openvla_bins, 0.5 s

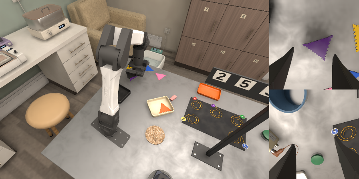R 514 226 479, -1 64 77, -84 -43 34, 75. L -22 -102 857, 0 64 77, 36 -72 60, 75. Camera 640, 0 -64 -77

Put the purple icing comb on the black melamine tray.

128 128 128 128 128 128 255 133 138 145 129 129 126 245
